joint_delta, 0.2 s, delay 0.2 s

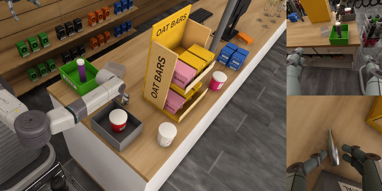R joints 100 92 -99 94 -96 63 -118, 534 -572 30, 36 -8 -93, 48 -84 26, 32, tips 0 -25 145, 12 24 146, -12 25 146. L joints 54 41 -17 115 -83 85 -127, 467 94 296, 19 -81 -55, -97 -8 -23, 126, tips 0 75 145, 12 -74 147, -12 -74 147. Torso joints 238. Camera -13 -1079 948, 55 37 -75, 65 -75 10

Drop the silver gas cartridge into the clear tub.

R495496497496499491501501t500501501i500498501m500497501
